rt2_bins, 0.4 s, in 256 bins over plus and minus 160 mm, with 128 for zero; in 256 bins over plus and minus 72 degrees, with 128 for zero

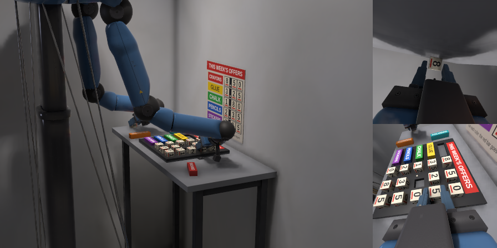R 471 -131 41, 0 86 -51, 100 0 0, 29. L 361 412 30, -20 83 -51, -97 -24 0, 39. Base. Camera -472 -1948 663, 42 87 -25, 90 -43 1

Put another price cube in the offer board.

0 128 129 125 128 128 128 190 128 128 123 128 128 128 149 128 128 128
